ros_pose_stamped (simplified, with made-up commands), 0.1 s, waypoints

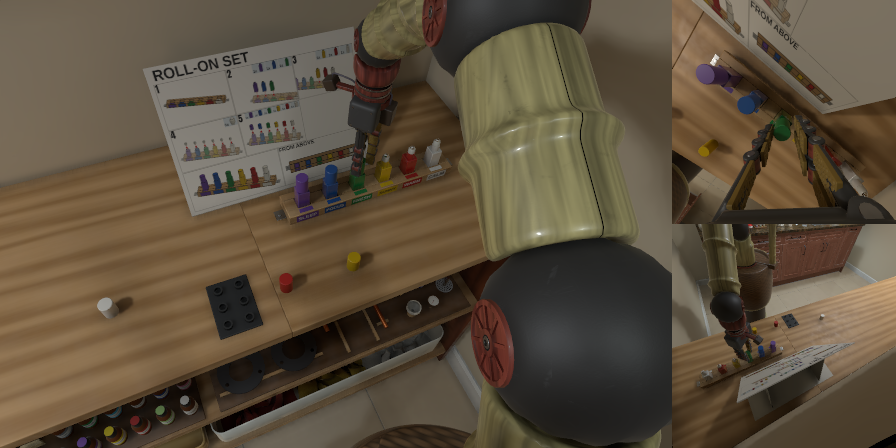R 652 297 101, 0 1 -100, 100 -8 0, 33. Base. Camera 11 172 796, 55 14 -82, 33 -94 6
pose: {position: {x: 0.6517, y: 0.2973, z: 0.1012}, orientation: {x: -0.735, y: -0.678, z: -0.001, w: 0.004}}
gripper: {position: 0.0330}
base: {forward: 0.0000, left: 0.0000, turn_left: 0.000}

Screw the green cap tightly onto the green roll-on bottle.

pose: {position: {x: 0.6500, y: 0.2984, z: 0.1012}, orientation: {x: -0.656, y: -0.755, z: 0.001, w: 0.003}}
gripper: {position: 0.0345}
base: {forward: 0.0001, left: 0.0000, turn_left: 0.000}
